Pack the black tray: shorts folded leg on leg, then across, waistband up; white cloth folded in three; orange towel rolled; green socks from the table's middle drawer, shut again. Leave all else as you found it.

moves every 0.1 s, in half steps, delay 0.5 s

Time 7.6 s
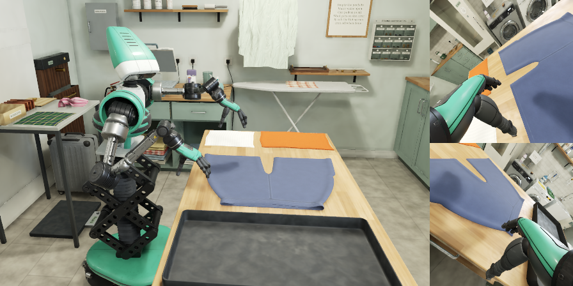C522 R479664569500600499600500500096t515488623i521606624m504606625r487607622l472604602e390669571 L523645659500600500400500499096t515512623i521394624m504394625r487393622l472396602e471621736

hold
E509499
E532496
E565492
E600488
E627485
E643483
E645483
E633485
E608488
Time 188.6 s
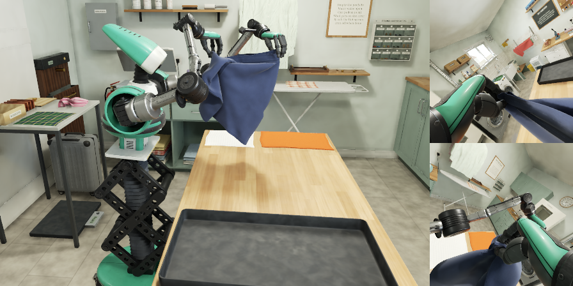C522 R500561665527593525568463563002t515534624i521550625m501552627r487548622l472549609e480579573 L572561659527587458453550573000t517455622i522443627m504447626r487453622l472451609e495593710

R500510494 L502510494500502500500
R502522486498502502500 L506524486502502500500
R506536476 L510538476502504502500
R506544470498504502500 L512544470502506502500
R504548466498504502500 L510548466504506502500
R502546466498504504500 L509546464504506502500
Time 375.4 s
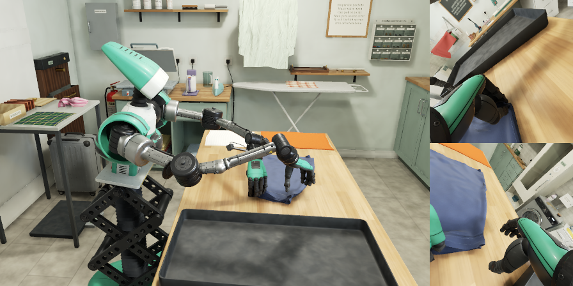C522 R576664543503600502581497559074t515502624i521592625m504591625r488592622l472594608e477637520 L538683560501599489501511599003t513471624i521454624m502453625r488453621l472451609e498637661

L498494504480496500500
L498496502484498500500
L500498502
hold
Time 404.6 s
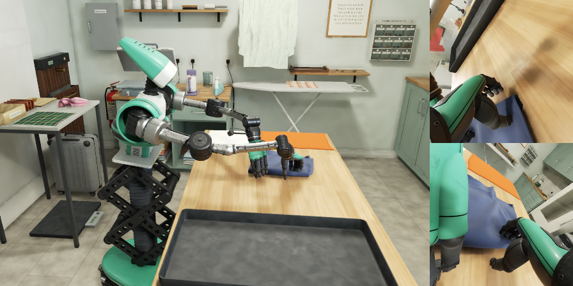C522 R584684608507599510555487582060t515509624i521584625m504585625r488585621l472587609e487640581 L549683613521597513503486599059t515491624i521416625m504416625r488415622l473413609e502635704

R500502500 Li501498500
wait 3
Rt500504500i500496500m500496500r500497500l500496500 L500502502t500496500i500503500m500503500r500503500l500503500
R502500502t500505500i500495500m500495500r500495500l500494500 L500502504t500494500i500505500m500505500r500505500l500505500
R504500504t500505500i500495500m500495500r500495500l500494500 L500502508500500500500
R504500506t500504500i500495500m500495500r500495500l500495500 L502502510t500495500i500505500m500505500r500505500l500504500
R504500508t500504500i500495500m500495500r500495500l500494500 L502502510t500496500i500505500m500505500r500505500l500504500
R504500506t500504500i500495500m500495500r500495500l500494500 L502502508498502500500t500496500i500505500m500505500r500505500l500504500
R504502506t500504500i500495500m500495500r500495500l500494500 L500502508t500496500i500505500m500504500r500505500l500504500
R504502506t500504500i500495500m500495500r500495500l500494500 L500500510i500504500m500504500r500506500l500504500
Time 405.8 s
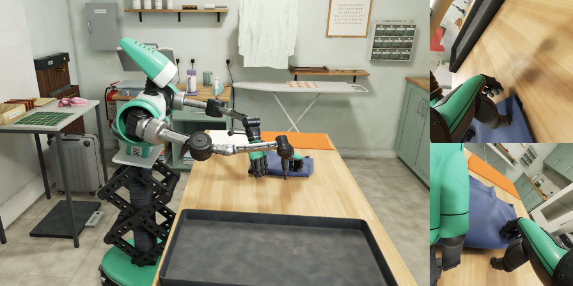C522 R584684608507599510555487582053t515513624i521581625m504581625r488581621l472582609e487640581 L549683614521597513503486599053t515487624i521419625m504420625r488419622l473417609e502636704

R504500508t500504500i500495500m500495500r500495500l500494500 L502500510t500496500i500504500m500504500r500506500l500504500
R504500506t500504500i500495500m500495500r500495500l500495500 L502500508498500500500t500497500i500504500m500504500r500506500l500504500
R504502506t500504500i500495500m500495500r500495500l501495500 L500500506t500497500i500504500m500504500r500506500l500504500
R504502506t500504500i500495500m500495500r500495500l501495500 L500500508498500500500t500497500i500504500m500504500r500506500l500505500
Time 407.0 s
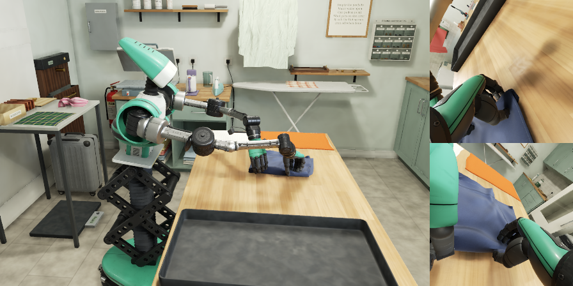C522 R586683612507599510555487582024t515526625i521564626m504564625r488564622l472562609e490637588 L549683619521597510504489599025t515475624i521434625m504435625r488438622l472433609e503637711

Ri500493500m500494500r500494500l500495500 Lt500495500i500506500m500505500r500506499l500506500
Rm500494499r500494500l500496500 L500502500t501494500i500506500m500506500r500507499l501506500
Ri500492498m500493499r500494499 Li500507499m500506499l501506500
Rm500493499r500493499 Lt501497499i500508499m500507499r501505499
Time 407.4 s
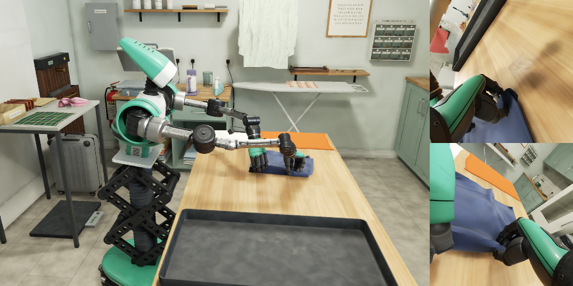C522 R587683613507599510555487582016t515528626i521559626m504559626r488558622l472555609e490636589 L550683620521597508504490599016t515471624i521439625m504441625r487444622l472441609e503638712

Rm500493499 Li500508499m500507499
Rt500512498i499496499m501497499 Lt502488497i500506498m500503498
Rt501525493i499490496m501495497 Lt503474493i499511495m501505496
Rt503536487i498483493m501492495 Lt505463486i498516492m501508494
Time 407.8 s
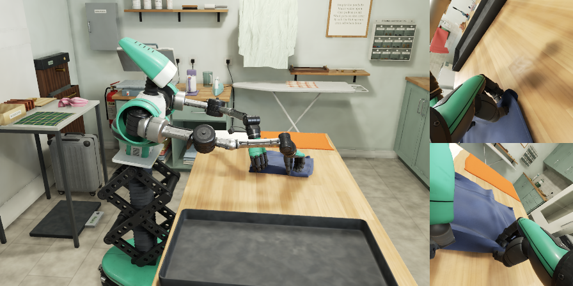C522 R587683613507599510555487582013t516526625i521553626m504554626r487553623l472550609e490636590 L549683620521597508504491599011t514470625i521443626m504445626r486448623l472448610e503638712

Rt503538485i498481491m501490494 Lt506461483i498517491m501509495
Ri497481491 Lt506461483m501510495r501506497
Rm501490495
R502504496t504536485i498481491m500489495 L500502498t506463484
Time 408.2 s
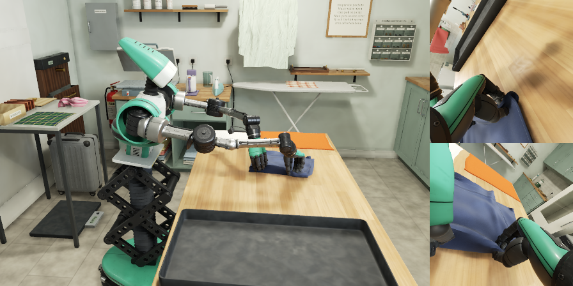C522 R587683613507599511555487583011t516525625i521550625m504550626r487548622l472549609e490636590 L549683620521597508504491599009t513472625i521448626m503449626r487451622l473451610e503638712

R502498494502502500500 L500496496i497519491m501511495
R502490490504502498500t504537484m500488494 L500488490502498500500
R504482484506504496500 L500478484
R504472480506504494500 L502470480504496500500i498520491
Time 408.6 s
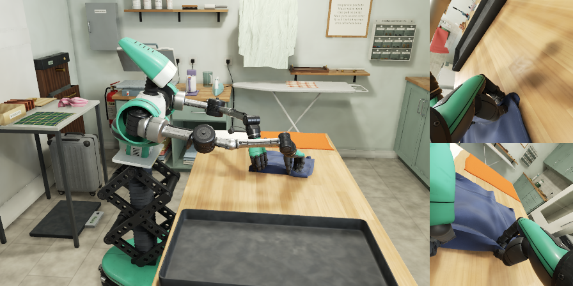C522 R587683613507599510555487582005t515530625i521549625m505550625r487548622l472549609e490636589 L550683620522597508504490599004t513467625i522448626m504448625r487450623l473451610e503638712

R504468480506504494500 L500468480
R502466480508504494500 L500466480504496500500
R502466482508504494500 L500466480502496500500
R504466480508504494500 L500466480502496500500m502512494
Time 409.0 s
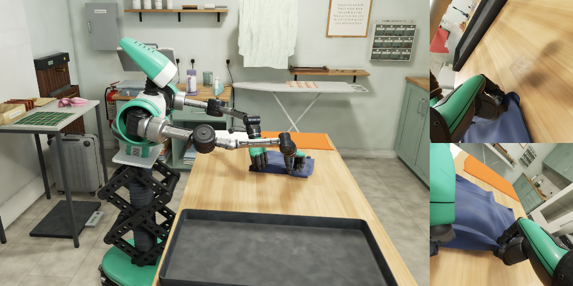C522 R587682612508599512556486582004t515530625i521549625m504550626r487548622l472549609e490637587 L550682619521597509504490599003t513466625i521447626m503448626r486450623l473451610e503636710

R504466482508504494500 L500466480504496500500e496472474
R504468482508504494500 L500468482504496500500e498464474
R502474484506504496500 L498474484e498468480
R502480488 L498482488e498476488
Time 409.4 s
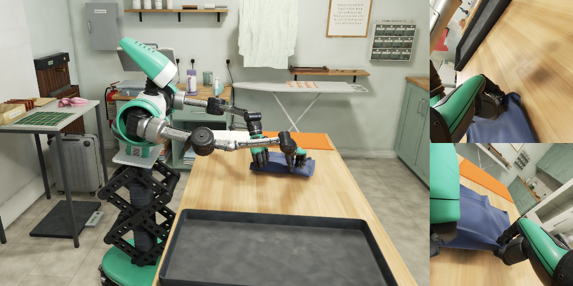C522 R588676608512598516557480579004t515530625i521549625m505551626r487548622l472549609e488637582 L551676615521597512501487599003t513466625i522447626m503448626r486450623l473451610e503632705

L498490494500498500500e498486494
Le500496498
hold
L496498498
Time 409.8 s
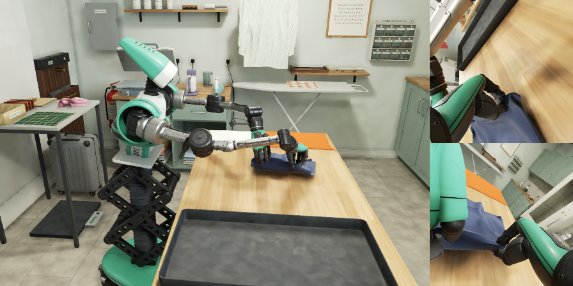C522 R589670606515597521558474577004t515531625i521548625m505551627r487548622l472549609e487637580 L551670612520597515499485599003t513466625i522447626m506448626r486450623l473451610e502628701

hold
hold
hold
R502488494 L496490494
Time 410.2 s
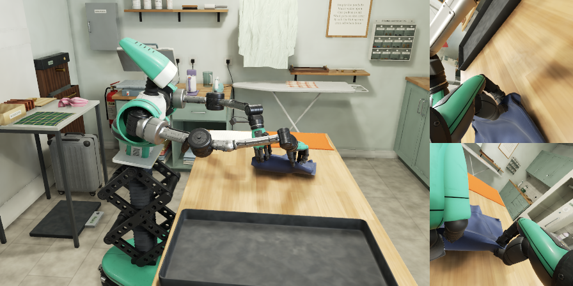C522 R589668604516596522559473576004t515531625i521549625m505551627r487548622l472549609e487636579 L552668611520597515498485599003t513466625i522448626m506448626r486450623l473451610e502625699

R502482488 L496482488e496482486
R502472480 L496474480e492472478
R502464476 L496468474e488472472
R502462474 L494466472
R502462476 L496464474
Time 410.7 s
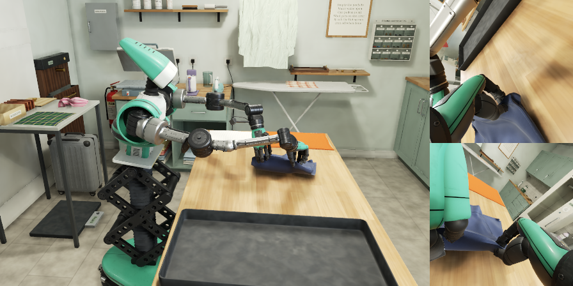C522 R589668604516596522559473576004t515531625i521549625m505551627r487548622l472549609e487636579 L552668611520597515498485599003t513466625i522448626m506448626r486450623l473451610e502625699

R502470480 L496470478
R502478486500500498500 L496478484
R500486492
L494494496
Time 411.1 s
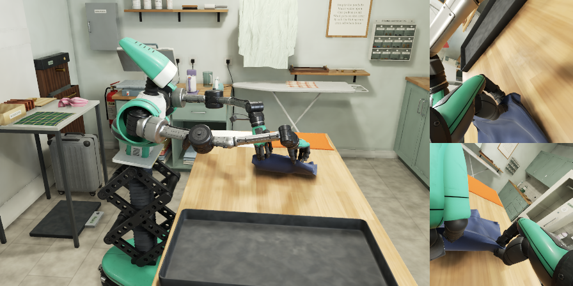C522 R589662600516596522559473576004t515531625i521549625m505551627r487548622l472549609e488631580 L552662607520597515498485599003t513466625i522448626m506448626r486450623l473451610e500620693

hold
hold
hold
hold
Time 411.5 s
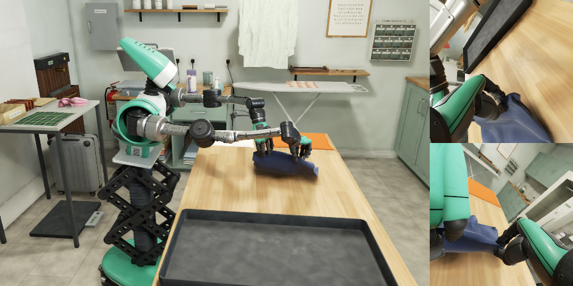C522 R589659597516596522559473576004t515531625i521549625m505551627r487548622l472549609e489627582 L552658604520597515498485599003t513466625i522448626m506448626r486450623l473451610e498618689

B500496500
B500488500
B500479500
B500472500
B500465500
B500458500
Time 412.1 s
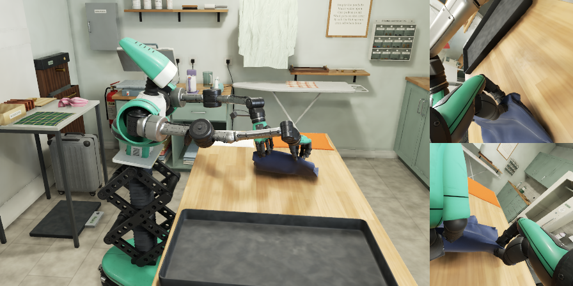C522 R589658597516596522559473576004t515531625i521549625m505551627r487548622l472549609e489627582 L552658603520597515498485599003t513466625i522448626m506448626r486450623l473451610e498618688

B500452500
B500447500
B500442500
R502496496 B500439500
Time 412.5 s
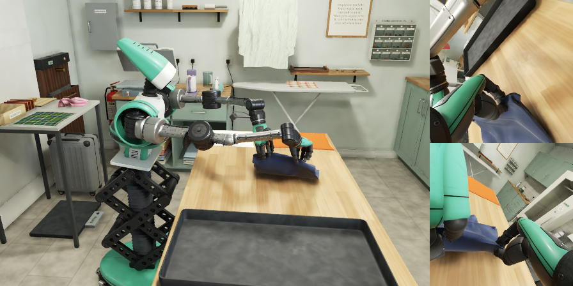C522 R588658586516596522559473576004t515531625i521549625m505551627r487548622l472549609e488627571 L551658593520597515498485599003t513466625i522448626m506448626r486450623l473451610e497618677

B500436500
B500435500
B500434500
B500435500
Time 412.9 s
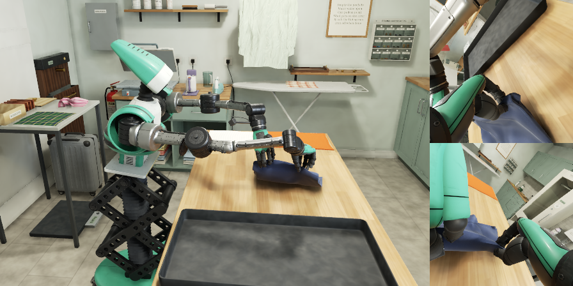C522 R586658565516596522559473576004t515531625i521549625m505551627r487548622l472549609e486627550 L549658572520597515498485599003t513466625i522448626m506448626r486450623l473451610e495618657

B500436500
B500438500
B500442500
B500447500
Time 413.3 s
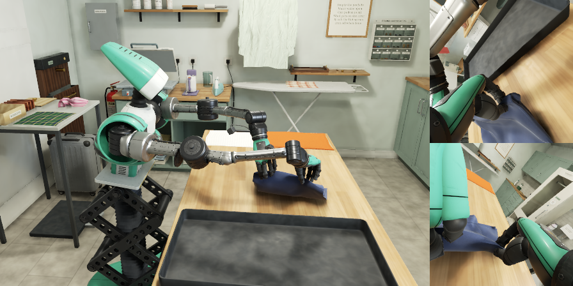C522 R584658539516596522559473576004t515531625i521549625m505551627r487548622l472549609e484626524 L546658546520597515498485599003t513466625i522448626m506448626r486450623l473451610e492618631

B500452500
L496496502500500500500 B500458500
B500465500
B500472500
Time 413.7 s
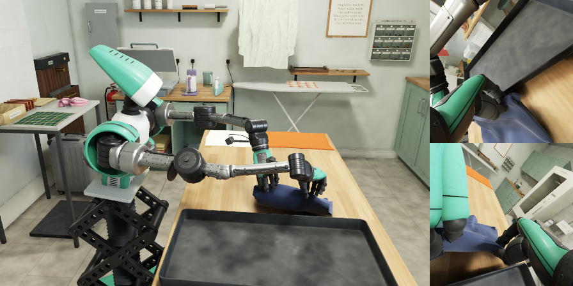C522 R581659513516596522559473576004t515531625i521549625m505551627r487548622l472549609e481626499 L544658520520597515498485599003t513466625i522448626m506448626r486450623l473451610e490618605

B500479500
B500487500
hold
hold
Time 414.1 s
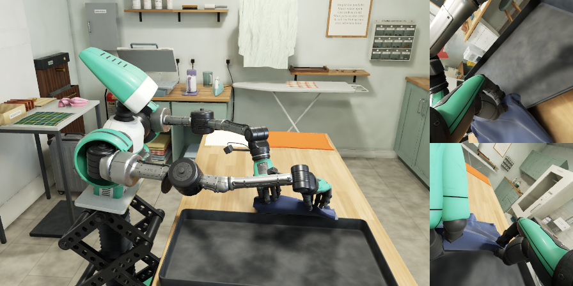C522 R579659496516596522559472576004t515531625i521548625m505551627r487548622l472549609e479626482 L542658503521597516498484599003t513466625i522448626m506448626r486450623l473451610e488618588

hold
hold
hold
R498500498500500500500 L498500498
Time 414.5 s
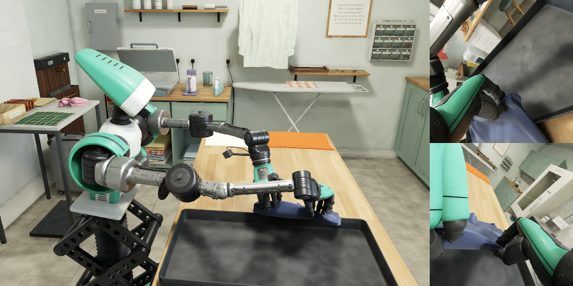C522 R579659490516596522559472576004t515531625i521548625m505551627r487548622l472549609e479626476 L541658497521597516498484599003t513466625i522448626m506448626r486450623l473451610e488618582

hold
hold
L498496500r502506497
hold
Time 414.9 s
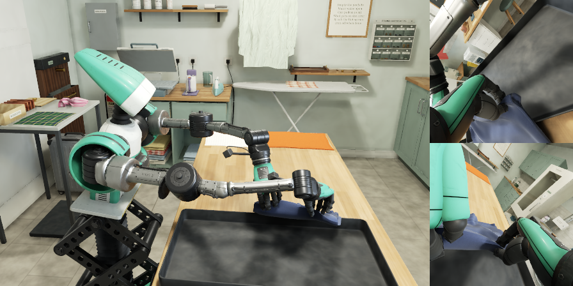C522 R579658490516596522559473576004t515531625i521548625m505551627r487548622l472549609e479626476 L542658497521597516498485599003t513466625i522448626m506448626r486450623l473451610e488618582

hold
hold
B500497500
B500488500
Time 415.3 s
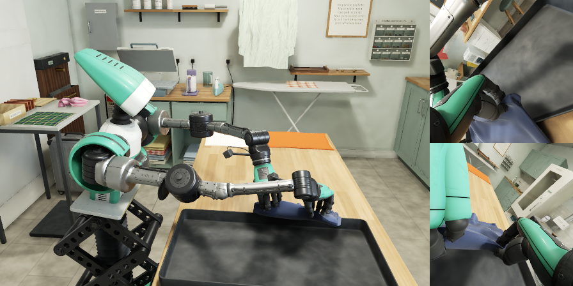C522 R579659491516596522559473576004t515531625i521549625m505551627r487548622l472549609e479627476 L542658498520597516498485599003t513466625i522448626m506448626r487450622l473451610e488618582

B500476500
B499463499
B499454499
B499447499
B500445499
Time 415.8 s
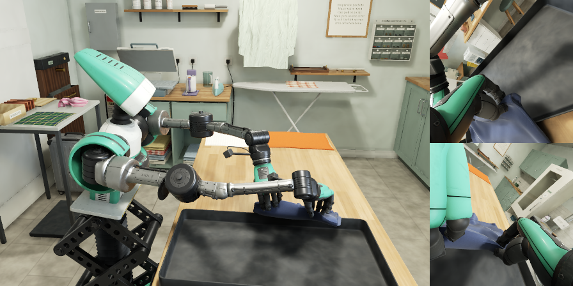C522 R579659490516596521559473576004t515531625i521549625m505551627r487548622l472549609e478627474 L542658497520597515498485599003t513466625i522448626m506448626r487450622l473451610e487618580

R502496500 B499446499
B499452499
B499460499
B500471499
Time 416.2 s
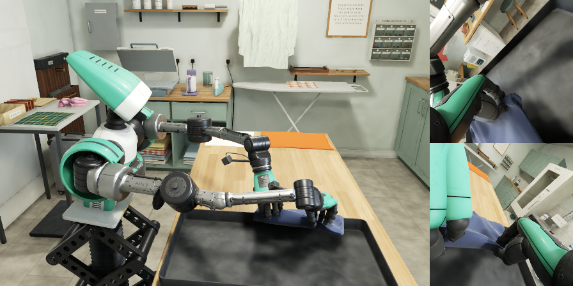C522 R576659471516596522559473576004t515531625i521549625m505551627r487548622l472549609e476627456 L539658478520597516498484599003t513466625i522448626m506448626r487450622l473451610e486618563

B500484500
hold
hold
hold
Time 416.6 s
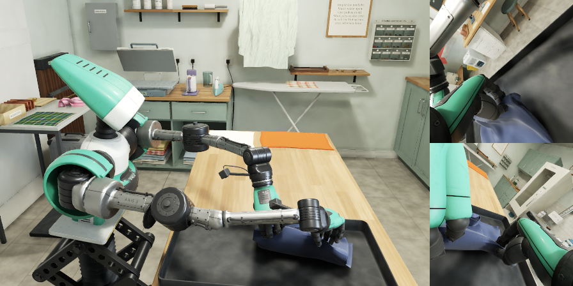C522 R574659450516596522559473576004t515531625i521549625m505551627r487547622l472549609e474626437 L537659457521597516499484599003t513466625i522448626m506448626r487450622l473451610e483618543

hold
hold
hold
hold
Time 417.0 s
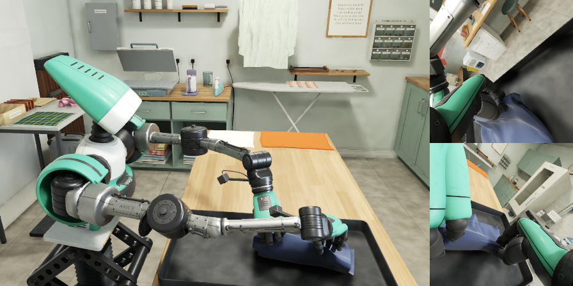C522 R574659447516596522559473576004t515531625i521549625m505551627r487547622l472549609e474626433 L537658454520597515499484599003t513466625i522448626m506448626r487450622l473451610e483618539

R500500502 L500500502
R498504496498500500500 L498506494
R496512486498502502500 L496512486498500500500
R496518480496502504500 L494520478496502500500
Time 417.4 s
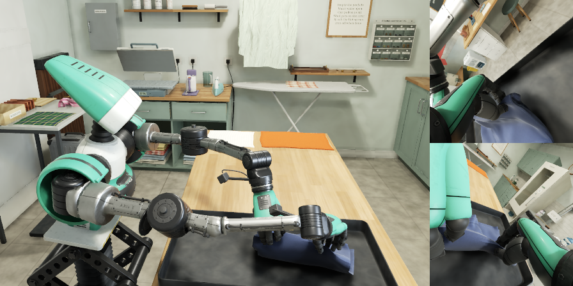C522 R574659447516596522559473576004t515531625i521549625m505551627r487547622l472549609e474626433 L537659454521597516499484599003t513466625i522448626m506448626r487450622l473451610e483618539

R496526478494502504500 L496526478494502500500
R496526482494502504500 L498530478494500500500
R496530482494504504500 L498530480494500500500
R496530486494504504500 L496532482494500498500
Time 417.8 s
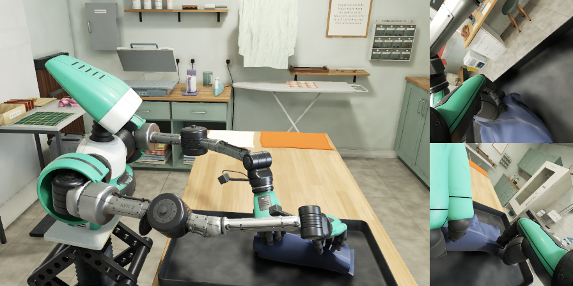C522 R573660446515597521560474576004t515531625i521549625m505551627r487547622l472549609e473627433 L537660453520597515499485599003t514466625i522448626m506448626r487450622l473451610e482619538

R496532488494504504500 L498532486494502498500
R498532494494502504500 L498534492494502500500
R498534496494504504500 L500534494492502500500
R498532500494504504500 L500536496490502500500
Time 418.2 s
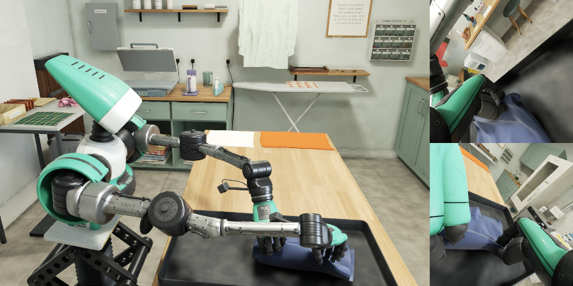C522 R573666442513598517562479576004t515531625i521549625m505551627r487547622l472549609e474626434 L536666449520597511499489599003t514466625i522448626m506448626r487451622l473451610e481622535

R496534498494504504500 L500536498490502500500
R498526500496504502500 L498530498
R498520498496504502500 L500522500496500500500
R500510500
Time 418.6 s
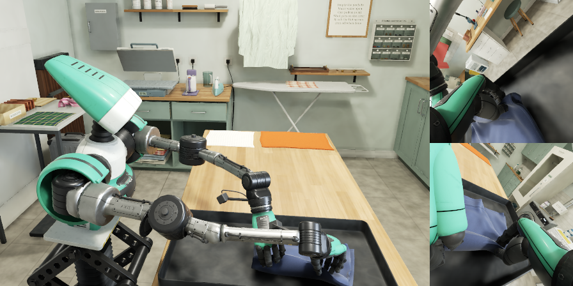C522 R572673440511599513564483575004t515531625i521549625m505551627r487547622l472549609e474629434 L536673446521598507501493600003t514466625i522447626m506448626r487451622l473451610e482627536

L500504500498500500500
hold
hold
hold
